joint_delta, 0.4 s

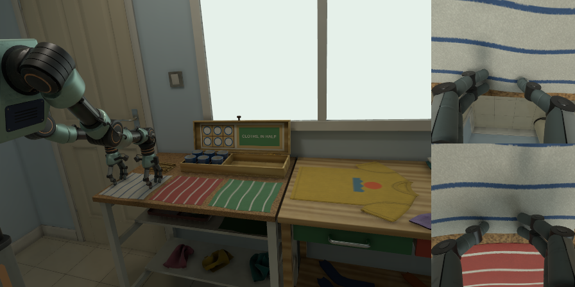R joints 38 -12 38 -10 -75 10, 590 -112 20, 3 0 -100, 100 0 3, 42, tips 0 -30 145, 12 29 146, -12 29 146. L joints 42 -14 30 -11 -72 12, 595 95 21, 2 0 -100, -100 0 -2, 42, tips 0 30 145, 12 -30 147, -12 -29 147. Torso joints 839. Base. Camera -504 -911 599, 88 37 -30, 36 -93 -10

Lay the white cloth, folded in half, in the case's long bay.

R506501487501508502501t500500500i500500500m500500500 L501500495500504501501t500500500i500500499m500500500 B500500500
